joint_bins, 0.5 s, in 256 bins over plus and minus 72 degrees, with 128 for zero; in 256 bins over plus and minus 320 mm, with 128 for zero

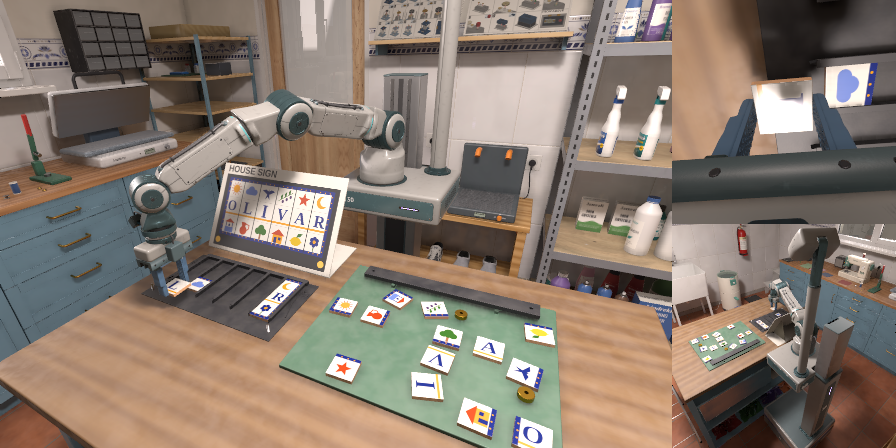R joints 14 71 -18 47 19 64 60, 710 -256 54, 0 0 -100, -100 -2 0, 49. Torso joints 603. Base. Camera 1147 423 531, -79 -44 -43, -47 88 -3

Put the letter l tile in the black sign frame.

128 131 128 126 128 127 128 90 128 128 128 128
